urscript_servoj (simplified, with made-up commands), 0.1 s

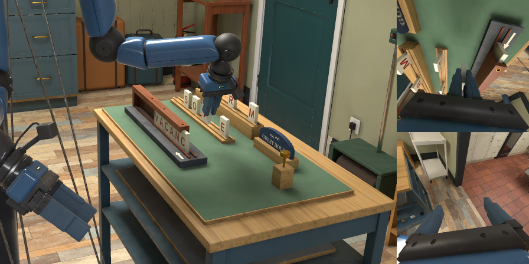R joints 60 -11 111 50 -80 91, 402 -439 223, 80 12 -58, 34 -90 28, 94. L joints 13 4 95 -21 -108 114, 392 367 140, -26 30 -92, -74 -67 -1, 11. Torso joints 811. Base. Camera 793 -1176 720, -25 89 -38, 96 29 4
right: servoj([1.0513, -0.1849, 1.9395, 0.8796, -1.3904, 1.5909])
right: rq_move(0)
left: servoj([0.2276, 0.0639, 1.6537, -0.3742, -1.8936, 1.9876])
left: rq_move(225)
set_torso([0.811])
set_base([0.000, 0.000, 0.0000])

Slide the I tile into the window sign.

right: servoj([1.0524, -0.1847, 1.9390, 0.8806, -1.3914, 1.5900])
left: servoj([0.0959, 0.0879, 1.6024, -0.3386, -1.9139, 2.1297])
left: rq_move(255)
set_base([0.000, 0.000, -0.0002])
